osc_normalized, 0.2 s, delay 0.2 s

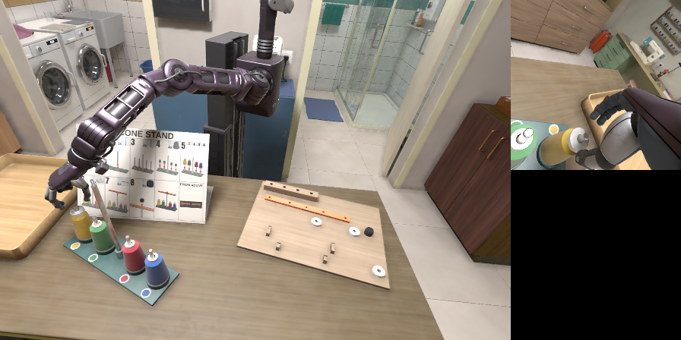R -202 -721 1001, -4 1 -100, -65 -76 2, 43, tips 12 12 105, 19 67 105, 5 67 105, -9 34 55, -18 33 49. Base. Camera 372 -1036 1516, -23 76 -61, 94 34 7

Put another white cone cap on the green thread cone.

[0.259, 0.128, 0.006, 0.059, 0.071, 0.048, -0.09, 0.000, 0.000, 0.000, 0.000, 0.000, 0.000, 0.000, 0.000, 0.000, 0.000, 0.000, 0.000, 0.000, 0.000, 0.000, 0.000, 0.000, 0.000]
